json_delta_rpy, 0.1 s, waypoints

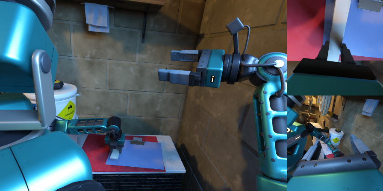R 370 -71 585, -22 97 -7, 88 23 42, 94. L 467 233 75, 27 19 -94, 58 -82 0, 39. Camera 26 -259 621, 75 58 -32, 63 -77 9

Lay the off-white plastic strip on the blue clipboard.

{"right": {"position": {"x": -0.1, "y": -0.1, "z": 0.2}}, "left": {"position": {"x": 28.6, "y": -40.8, "z": 1.0}, "rotation": {"roll": -0.7, "pitch": 0.4, "yaw": 2.1}, "grip": 0.30}}
